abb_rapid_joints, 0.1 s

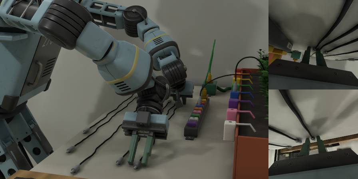R joints 111 43 -125 89 63 -94 -28, 481 -458 15, -10 -74 -67, 99 -13 0, 24. L joints 107 -7 -129 54 80 -96 -32, 562 137 15, 10 74 -66, -99 13 0, 19. Torso joints 436. Base. Camera 606 -1312 386, -15 96 -22, 99 15 0
T_ROB_R: MoveAbsJ [110.5,43.2,-125.3,88.5,62.8,-94.3,-27.9], vmax, fine, tool0;
T_ROB_R: g_MoveTo 23.6;
T_ROB_L: MoveAbsJ [107.0,-7.4,-128.8,53.7,80.0,-96.1,-32.4], vmax, fine, tool0;
T_ROB_L: g_MoveTo 19.1;
Set_torso [435.9];
Set_base [0.0,0.0,0.0];

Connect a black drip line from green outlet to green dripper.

T_ROB_R: MoveAbsJ [110.4,43.1,-125.3,88.4,62.8,-94.0,-28.2], vmax, fine, tool0;
T_ROB_R: g_MoveTo 23.7;
T_ROB_L: MoveAbsJ [106.8,-7.4,-128.8,53.5,80.1,-95.8,-32.5], vmax, fine, tool0;
Set_base [-0.1,0.0,0.0];
